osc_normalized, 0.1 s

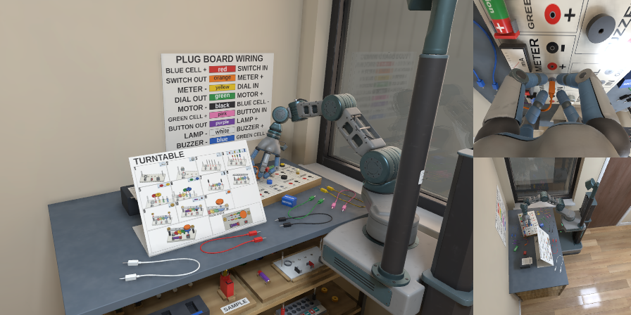R 646 70 67, -4 38 -92, -81 54 25, 31, tips 0 -25 157, 24 0 157, 0 25 157, -25 0 157. Base. Camera -468 866 610, 81 -49 -33, -51 -86 2

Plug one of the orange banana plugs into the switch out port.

[0.002, 0.015, 0.004, -0.156, -0.022, 0.073, 0.62, 0.000, 0.000, 0.000, 0.000, 0.000, 0.000, 0.000, 0.000, 0.000, 0.000, 0.000, 0.000, 0.000, 0.000, 0.000]
